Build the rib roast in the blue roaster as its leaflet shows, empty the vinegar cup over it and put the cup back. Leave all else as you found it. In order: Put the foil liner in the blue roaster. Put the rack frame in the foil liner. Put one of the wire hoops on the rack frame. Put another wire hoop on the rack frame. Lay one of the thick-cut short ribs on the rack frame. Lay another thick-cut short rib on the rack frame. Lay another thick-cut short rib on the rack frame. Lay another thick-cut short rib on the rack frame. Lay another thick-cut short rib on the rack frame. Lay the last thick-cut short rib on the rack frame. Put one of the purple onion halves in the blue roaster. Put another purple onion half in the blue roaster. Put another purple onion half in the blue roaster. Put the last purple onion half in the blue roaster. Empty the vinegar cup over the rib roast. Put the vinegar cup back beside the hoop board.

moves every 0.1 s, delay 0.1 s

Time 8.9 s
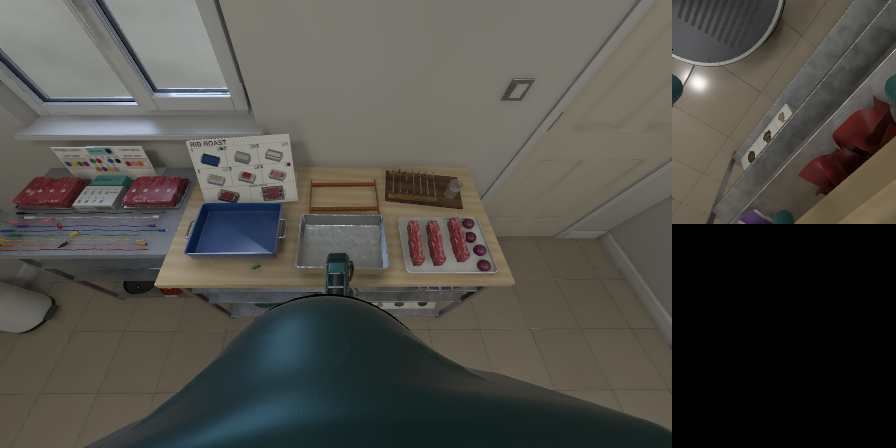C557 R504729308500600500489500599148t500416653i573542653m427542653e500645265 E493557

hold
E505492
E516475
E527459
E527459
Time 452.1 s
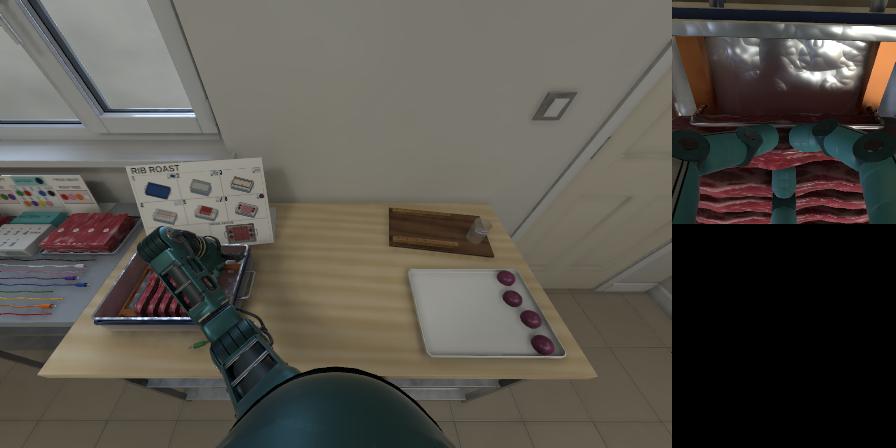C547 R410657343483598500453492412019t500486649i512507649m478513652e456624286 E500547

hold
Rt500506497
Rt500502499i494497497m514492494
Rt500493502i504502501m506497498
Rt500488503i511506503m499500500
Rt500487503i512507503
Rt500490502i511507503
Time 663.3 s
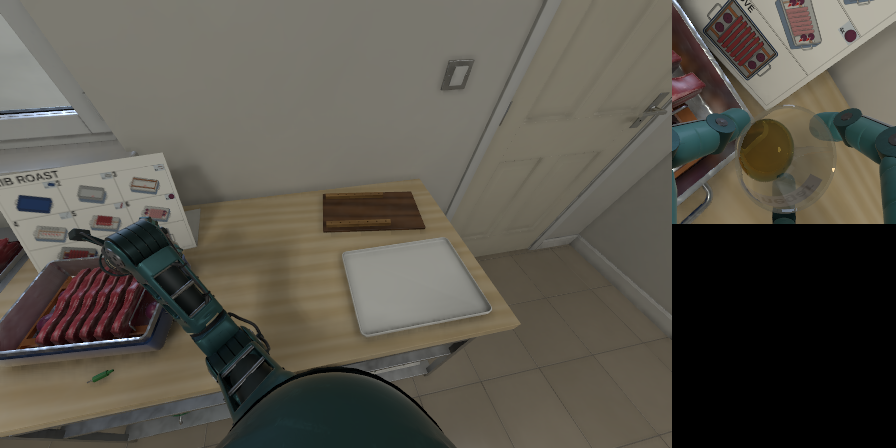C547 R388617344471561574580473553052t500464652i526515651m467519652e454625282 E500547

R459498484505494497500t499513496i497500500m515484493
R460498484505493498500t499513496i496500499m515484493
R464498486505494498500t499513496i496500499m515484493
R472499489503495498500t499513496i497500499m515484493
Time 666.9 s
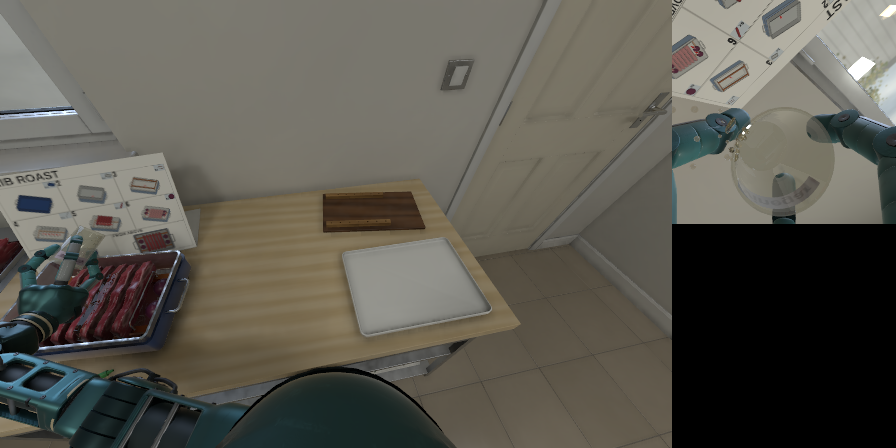C547 R355607332478478595479406473051t500464652i523514650m467519652e428607259 E500547

R498494497508500494500
R499496499505500496500
hold
hold
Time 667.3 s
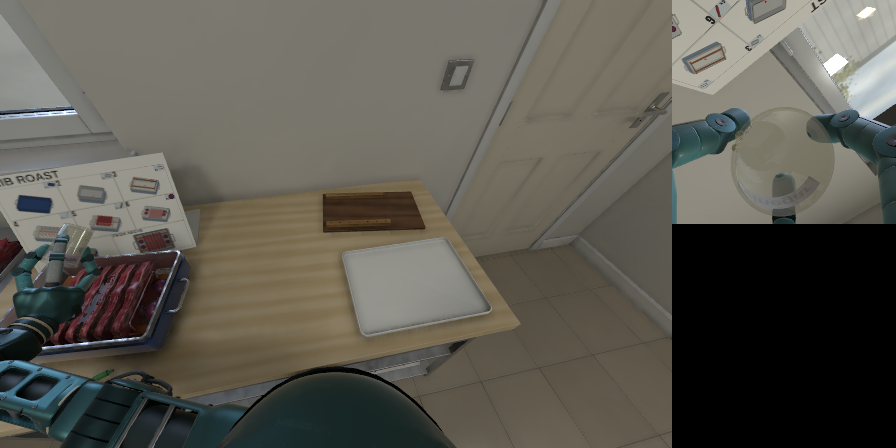C547 R354604330475469592470412462051t500464652i523514650m467519652e427607258 E500547

hold
hold
hold
hold
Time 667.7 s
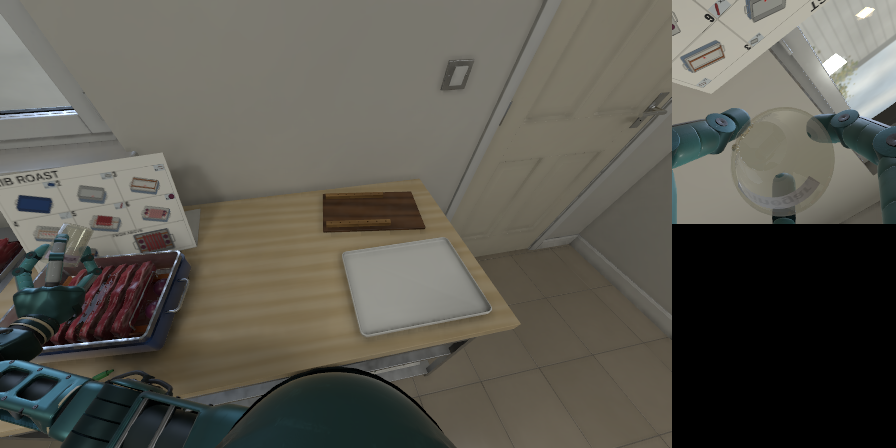C547 R354604330475469592470412462051t500464652i523514650m467519652e428607258 E500547

hold
hold
hold
hold
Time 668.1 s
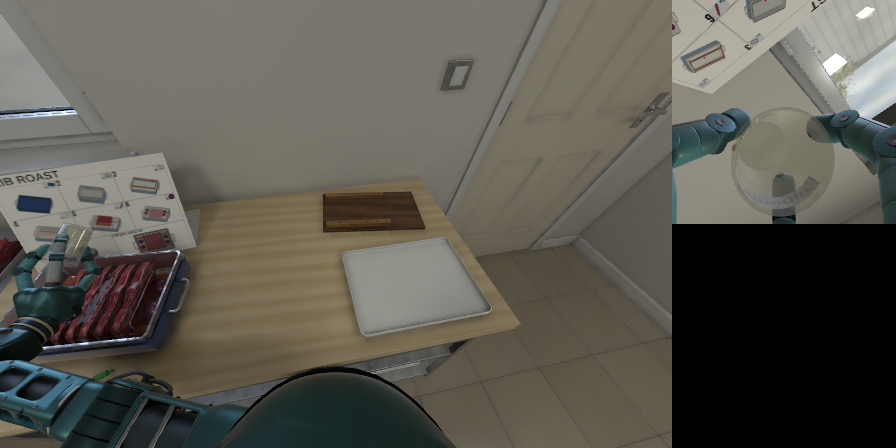C547 R354604330475469592470412462051t500464652i523514650m467519652e428607258 E500547

hold
hold
hold
hold
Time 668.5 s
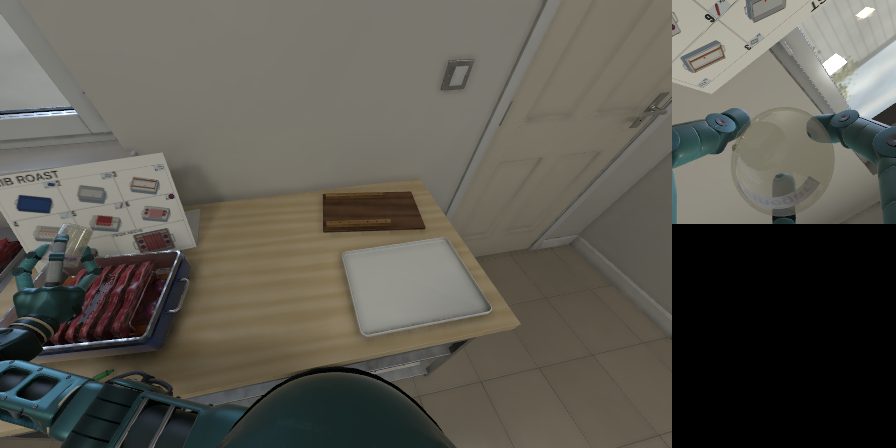C547 R354604330475469592470412462051t500464652i523514650m467519652e428607258 E500547

hold
hold
hold
hold
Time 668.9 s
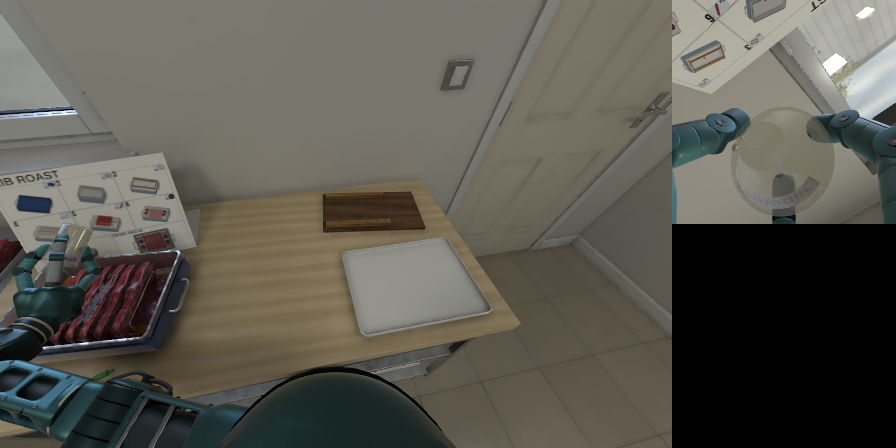C547 R354604330475469592470412462051t500464652i523514650m467519652e428607258 E500547

hold
hold
hold
hold
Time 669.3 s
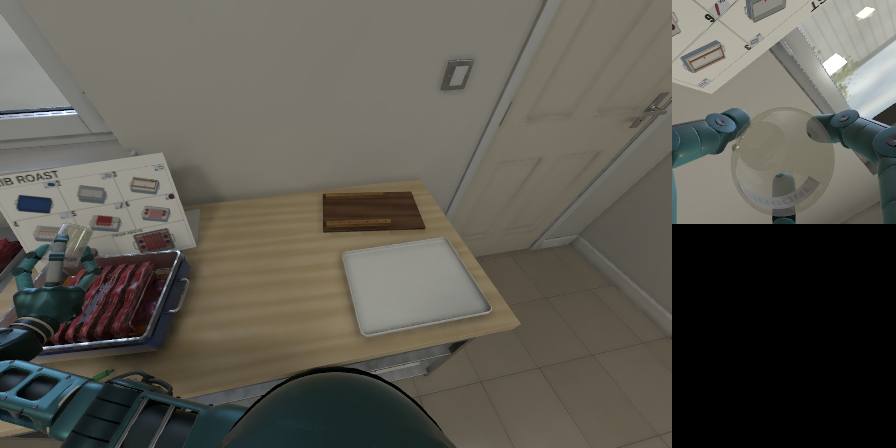C547 R354604330475469592470412462051t500464652i523514650m467519652e428607258 E500547

hold
hold
R502505502493500506500
R504510504486500511500
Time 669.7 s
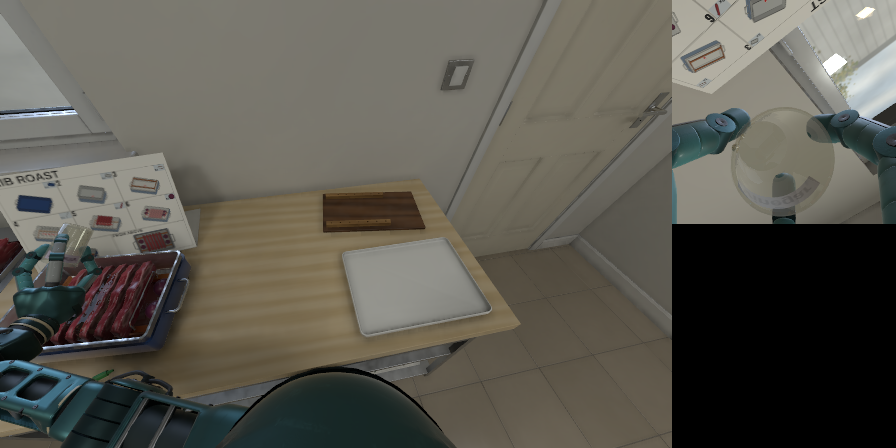C547 R354604330475469592470412462051t500464652i523514650m467519652e428607258 E500547

R506513506481500515500
R506515508479500517500
R506515508478500518500
R505514507478500518500
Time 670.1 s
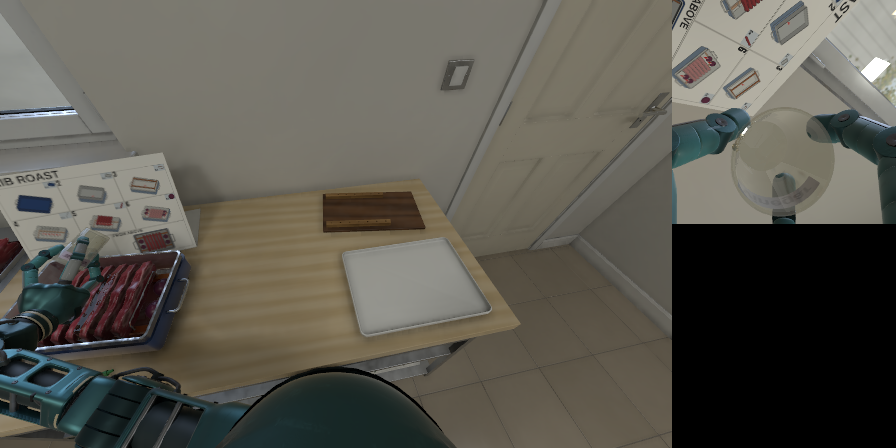C547 R356610333480489597490402486051t500464652i523514650m467519652e429609260 E500547

R505511506478500518500
R504507505478500518500
R504504505478500517500
R504503505479500517500
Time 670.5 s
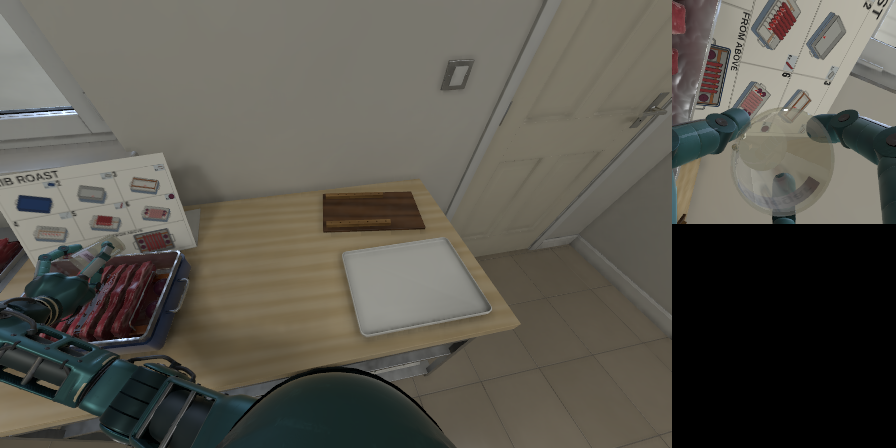C547 R358616335480515597516403519051t500464652i523514650m467519652e432611265 E500547

R503503504483500514500
R505502504486500511500
R517501507489502509500
R531501511490504509500
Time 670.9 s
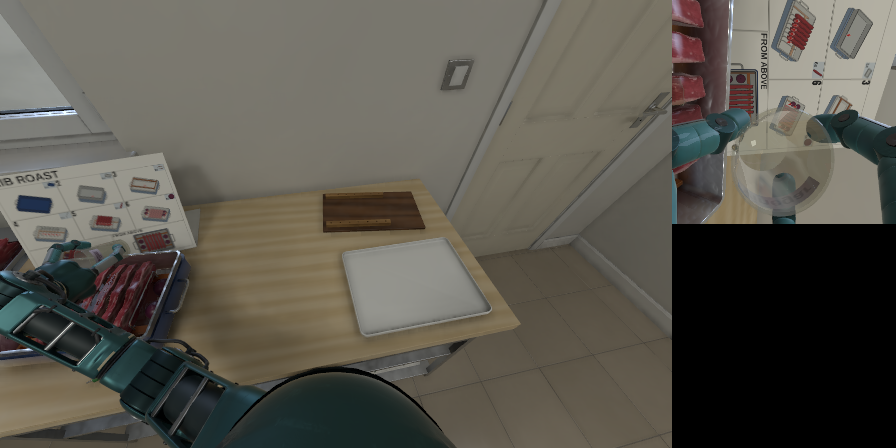C547 R359618337474536590536417543051t500464652i523514650m467519652e435612270 E500547

R542501515488506509500
R548500518487508510500
R550500519487508510500
R551501519486508510500
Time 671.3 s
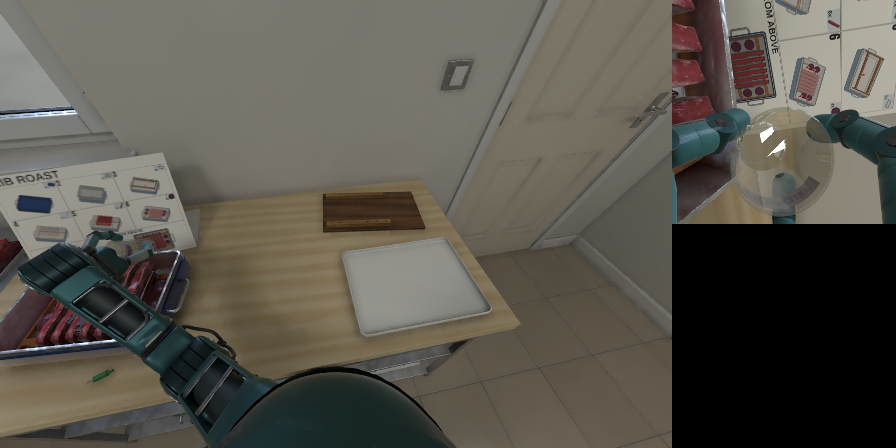C547 R375618342475547585551432553051t500464652i523514650m467519652e444619277 E500547

R551500519486508511500
R551500520486508511500
R552501520486508510500
R551501520486508510500
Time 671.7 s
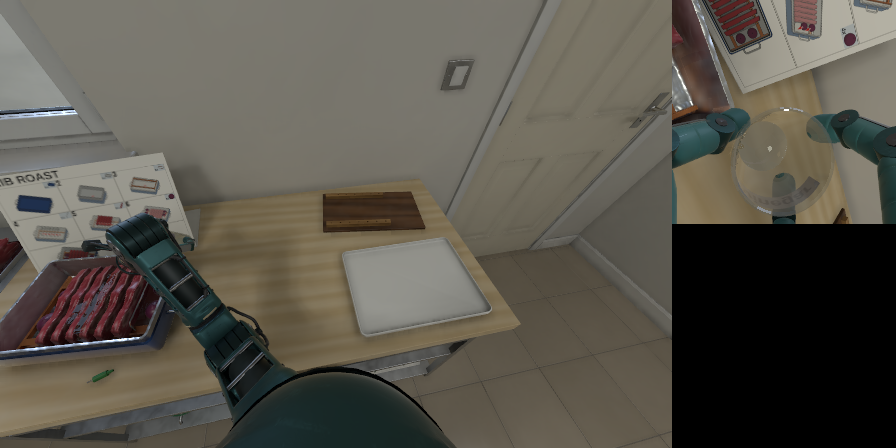C547 R397619350476560576566453558051t500464652i523514650m467519652e456624286 E500547

R551501519487509510500
R551501518488509510500
R551501518489508509500
R550501519490508508500
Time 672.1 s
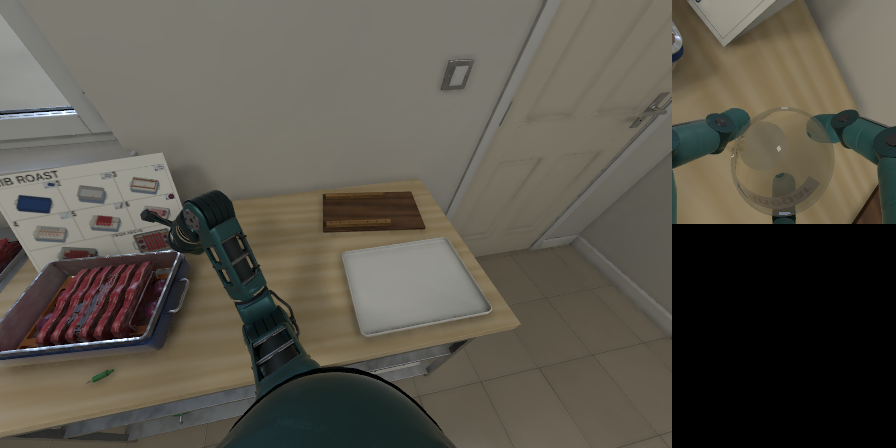C547 R419620358474570566579475556051t500464652i523514650m467519652e470626294 E500547

R550501519491509507500
R550501518492510507500
R551501518493510506500
R550501518494509505500
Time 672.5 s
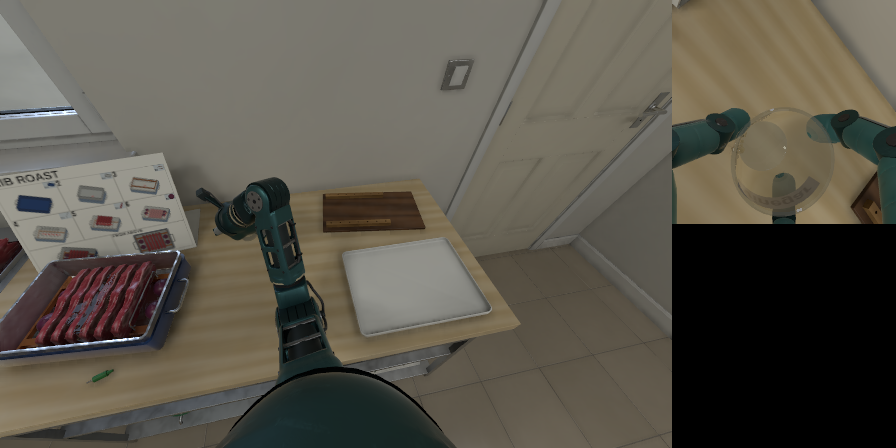C547 R441620366474576560588493548051t500464652i523514650m467519652e484627300 E500547

R550501518495510503500
R550501518496510502500
R550501518497510502500
R550501518498511501500
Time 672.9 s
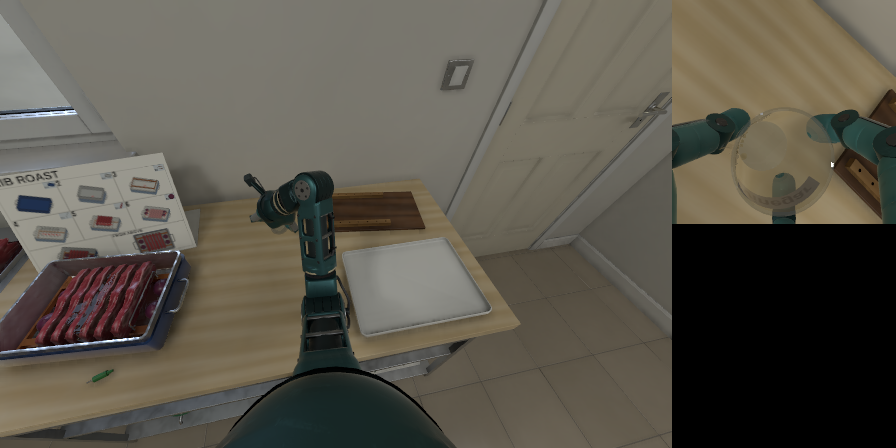C547 R463621373477579557594501535051t500464652i523514650m467519652e496626304 E500547

R550501517499511500500
R550501517500511500500
R549501518500511500500
R549501518499511499500
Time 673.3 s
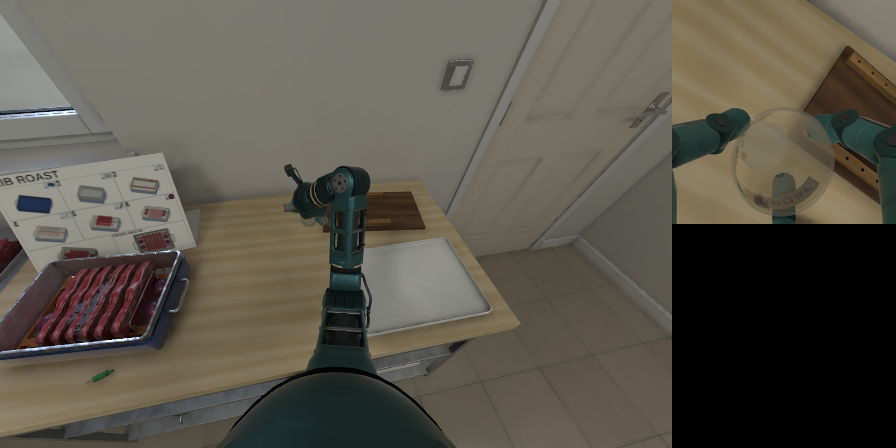C547 R485621381485580558598503520051t500464652i523514650m467519652e506624305 E500547

R550501517499511499500
R550501517500511500500
R550501517500511500500
R550501518500512500500
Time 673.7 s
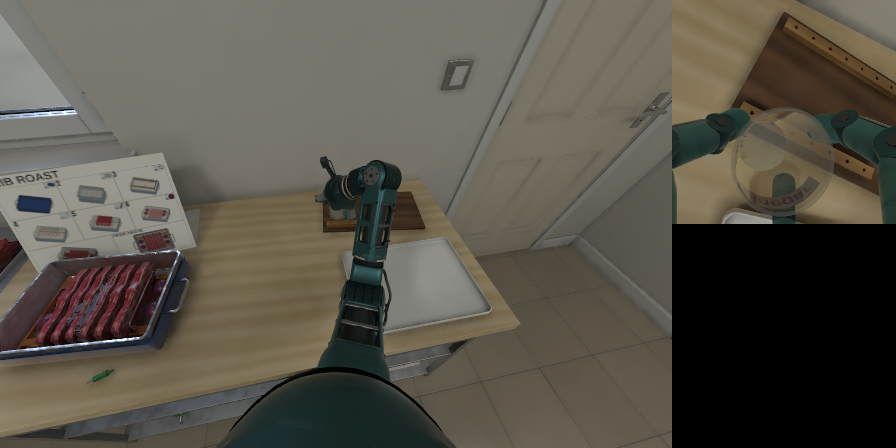C547 R506622389495581559600503504051t500464652i523514650m467519652e516620307 E500547

R550500518500511499500
R550500518499511499500
R549501517499511500500
R549501517500511500500
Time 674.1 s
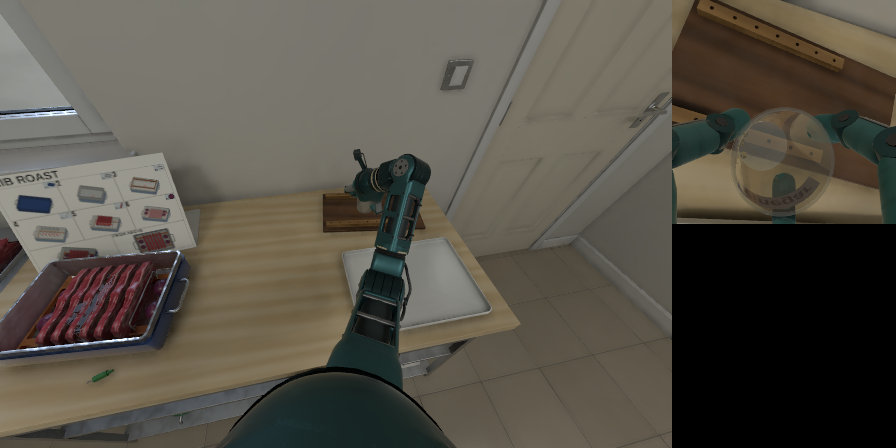C547 R528622396505581558599503487051t500464652i523514650m467519652e525614310 E500547

R550501517500511499500
R550501518500511499500
R549503518500511500500
R547507517500511500500
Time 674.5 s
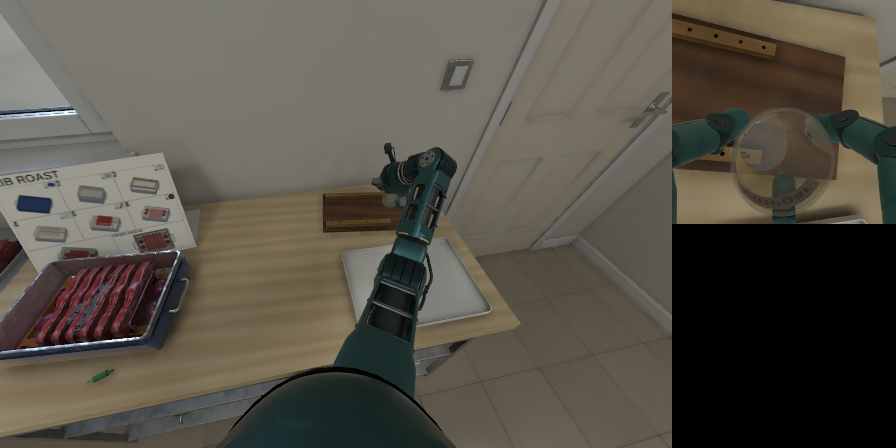C547 R550623404514582556596503472051t500464652i523514650m467519652e533604313 E500547

R536518513500508499500
R523529508500505499500
R510534504
R503529502
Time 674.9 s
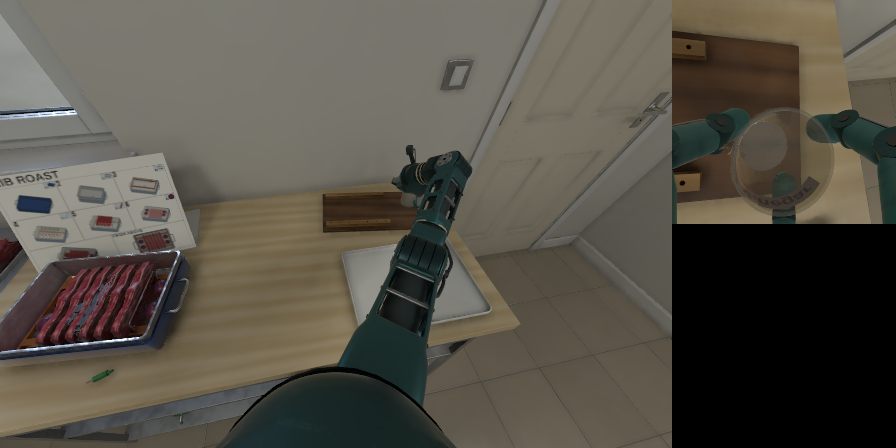C547 R566631409521582553592502460051t500464652i523514650m467519652e539594315 E500547

R499518500
R499506500
hold
hold
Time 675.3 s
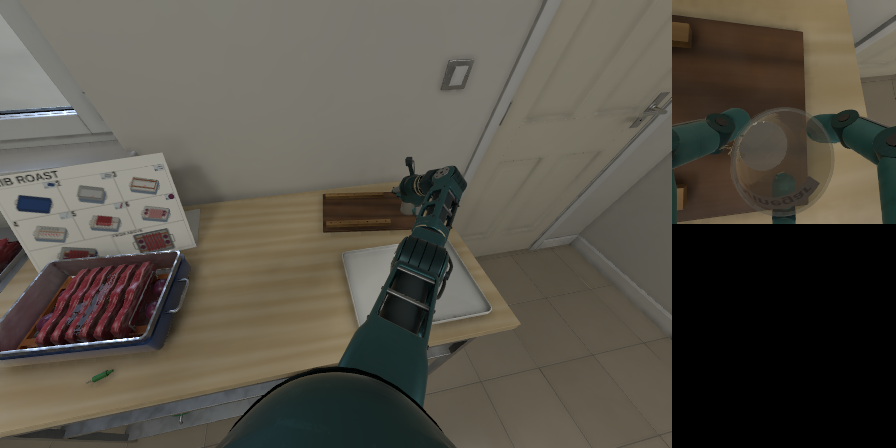C547 R567639410521582553591502460051t500464652i523514650m467519652e539595314 E500547

hold
hold
hold
R499500500
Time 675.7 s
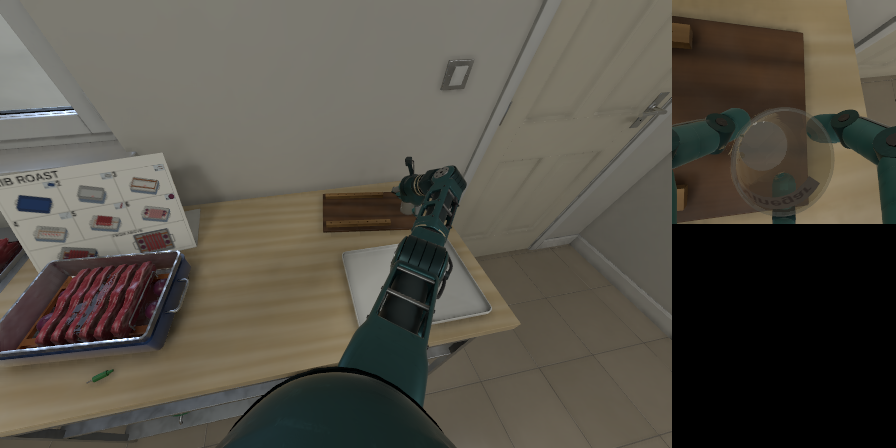C547 R567639410521582553591502460051t500464652i523514650m467519652e539595314 E500547

hold
hold
hold
R500503500
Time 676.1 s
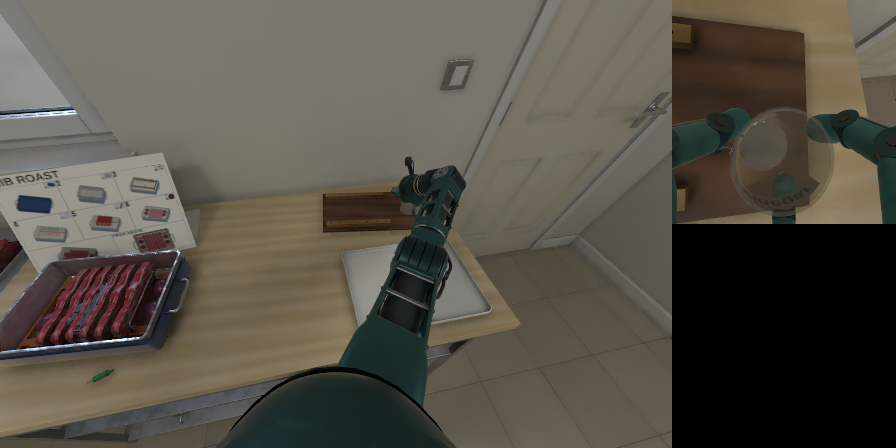C547 R567639410521582553591502460051t500464652i523514650m467519652e539595314 E500547

R500507500
R500509500
R500509500
R500506500
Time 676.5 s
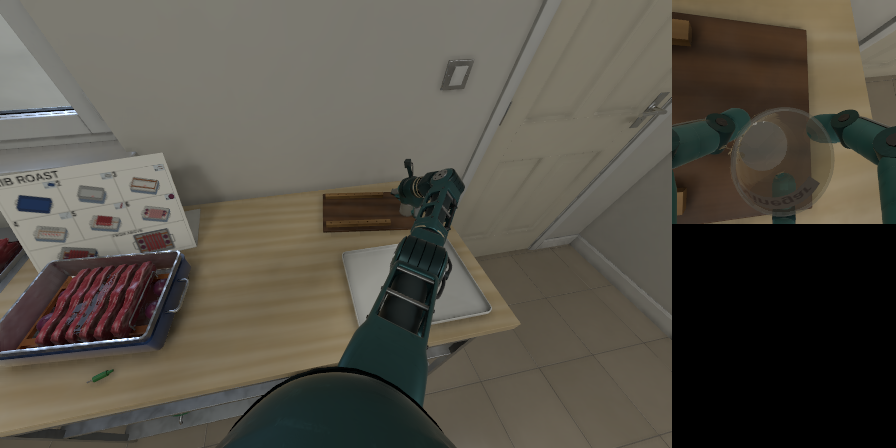C547 R567642410521582553591502460051t500464652i523514650m467519652e539595314 E500547

hold
hold
hold
Rt500507499i495497499m509494498
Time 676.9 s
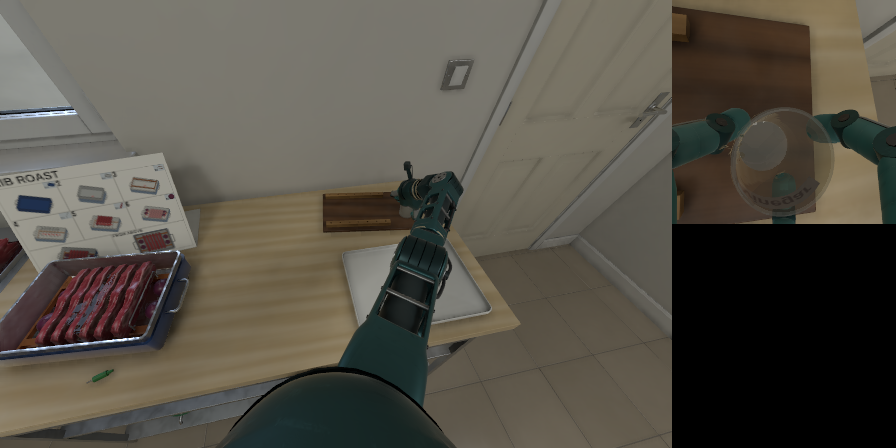C547 R567643410521582553591502460051t500464652i523514650m467519652e539595314 E500547

Rt500499500i499500500m501500500
Ri501500500m499500500
Rt500499500i501501500m499501500
Rt500499500i502501500m498501500
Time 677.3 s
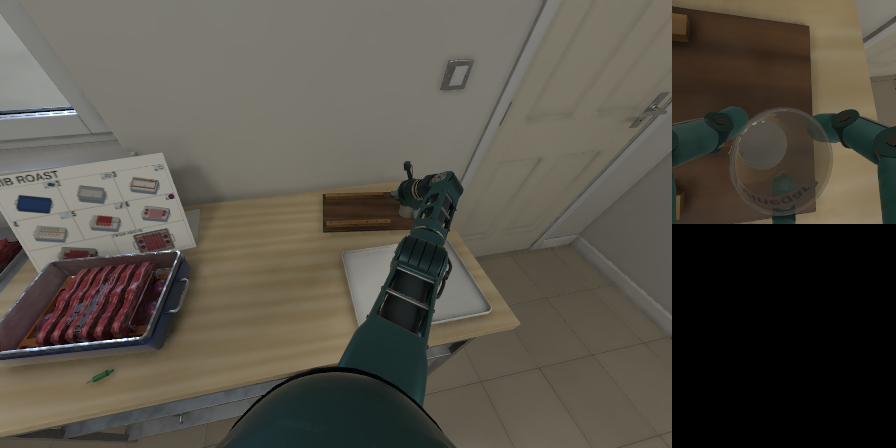C547 R567643410521582553591502460053t500462652i524514651m466520652e539595314 E500547

Rt500498500i503502500m498501500
Rt500491500i512507501m493504500
Rt500487500i517510501m489506500
Rt500490500i515509501m492505500
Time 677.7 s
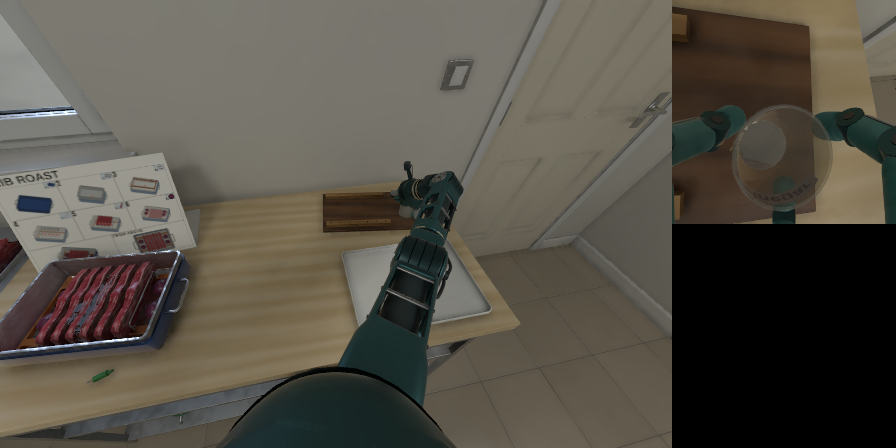C547 R567643410521582553591502460061t500459652i528516651m463521652e539595314 E500547

Ri510506501m496502500
hold
hold
R500493500
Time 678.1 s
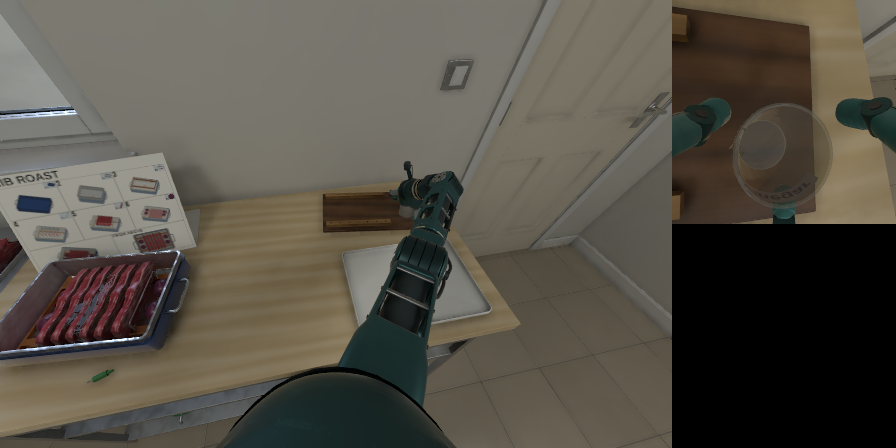C547 R567643410521582553591502460085t500449652i543525652m456526652e539595314 E500547

R500480500
R500469500
R500465499
R499465498
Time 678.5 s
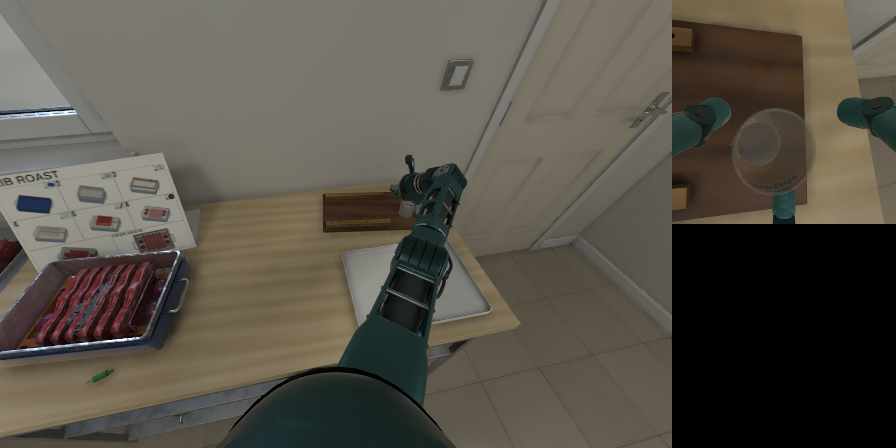C547 R567636410521582553592502460085t500449652i544525652m456526652e539594314 E500547

R499466497
R496471489
R492478475
R488485464
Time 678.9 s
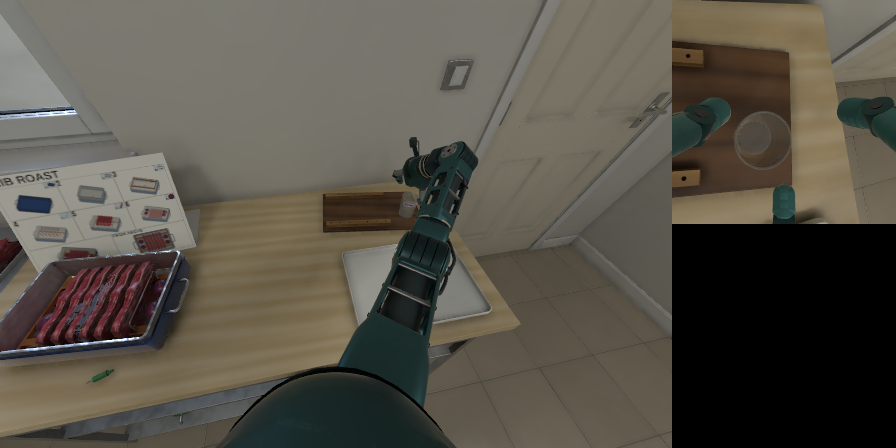C547 R566621408521582553592502460085t500449652i544525652m456526652e539594314 E500547

R485487457
R483488454
R483488453
R485489457
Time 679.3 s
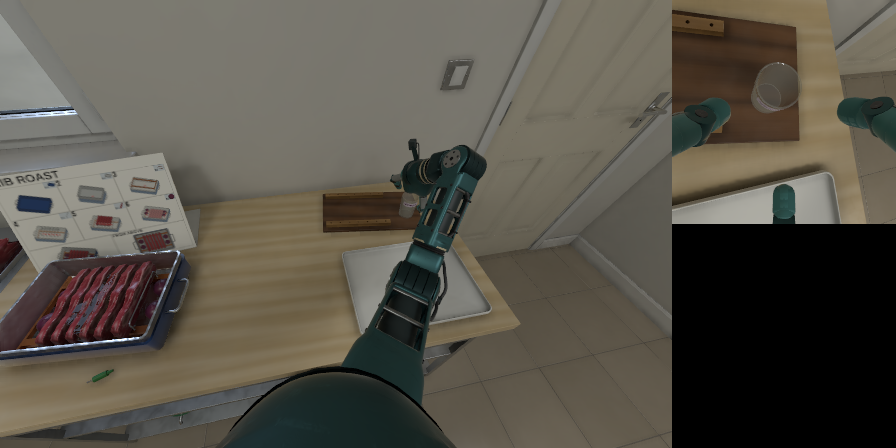C547 R560615391522582554592502460085t500449652i544525652m456526652e537609307 E500547

R488491465499501501500
R491494476
R495498488
hold
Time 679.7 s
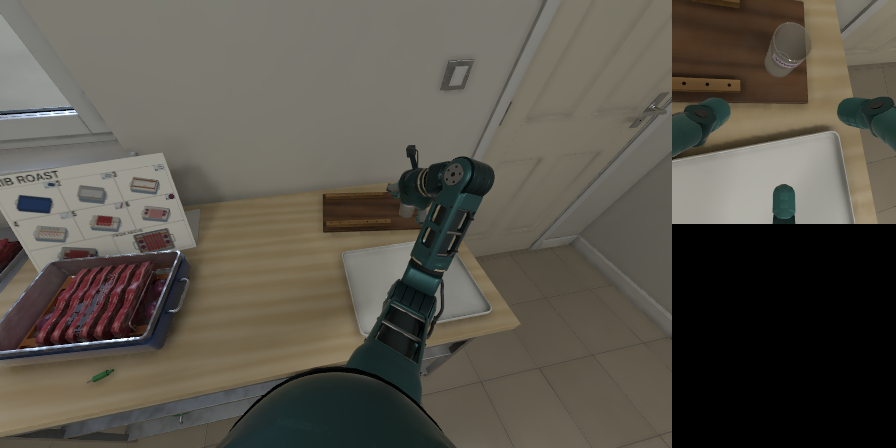C547 R555611375522582553591502459085t500449652i544525652m456526652e537616303 E500547

hold
hold
hold
hold
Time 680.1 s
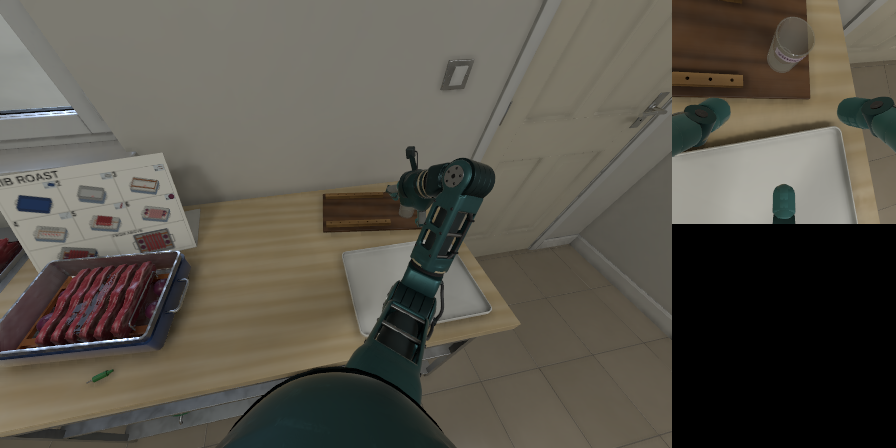C547 R554611374522582553591502459085t500449652i544525652m456526652e537616302 E500547

hold
hold
hold
hold
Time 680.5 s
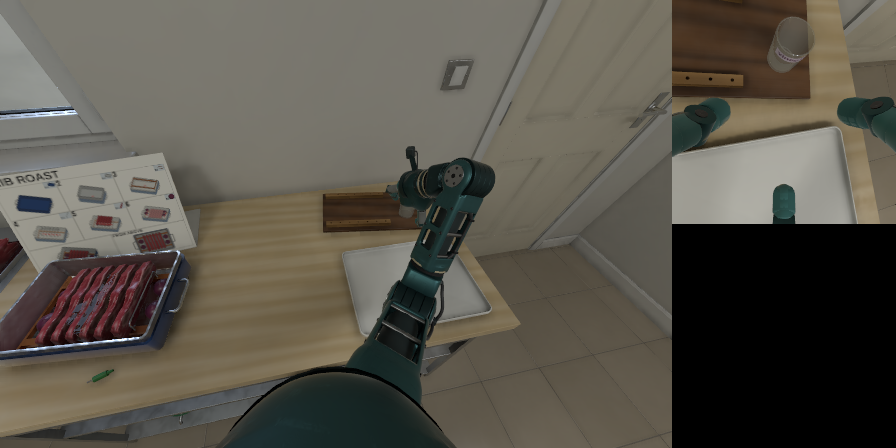C547 R554611375522582553591502459085t500449652i544525652m456526652e537616302 E500547

hold
hold
hold
hold
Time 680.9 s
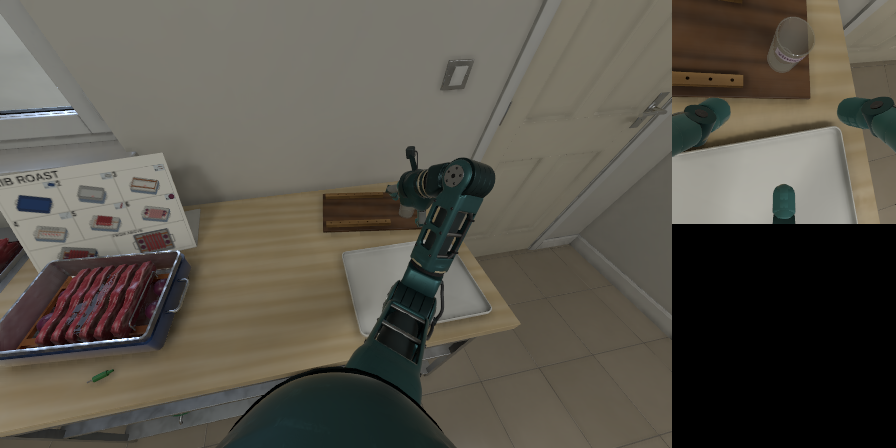C547 R554611375522582553591502459085t500449652i544525652m456526652e537616302 E500547

hold
hold
hold
